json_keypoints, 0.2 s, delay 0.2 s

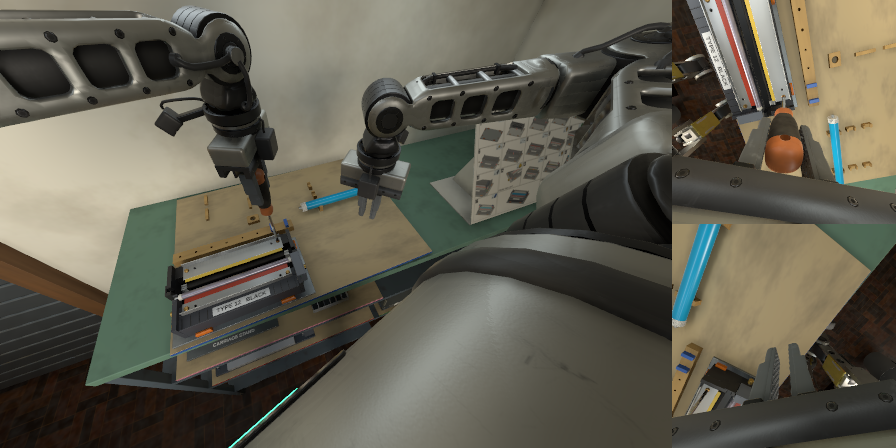R 310 -293 149, 1 0 -100, -86 -50 -1, 13. L 422 -121 221, 2 2 -100, 75 -66 0, 33. Base. Head -38 51. Camera 100 -46 498, 50 -38 -78, -61 -79 0
{"right": {"points": [309.3, -293.0, 268.8, 324.2, -284.4, 148.9, 295.9, -300.9, 148.7]}, "left": {"points": [420.1, -122.6, 340.9, 442.1, -138.2, 221.0, 402.6, -103.3, 220.8]}, "base": [0.0, 0.0, 0.000], "head": [-0.656, 0.894]}

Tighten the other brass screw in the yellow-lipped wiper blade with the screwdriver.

{"right": {"points": [309.7, -293.1, 268.7, 324.5, -284.5, 148.8, 296.2, -301.0, 148.6]}, "left": {"points": [420.7, -120.0, 336.9, 421.5, -129.8, 216.9, 424.4, -109.7, 217.0]}}
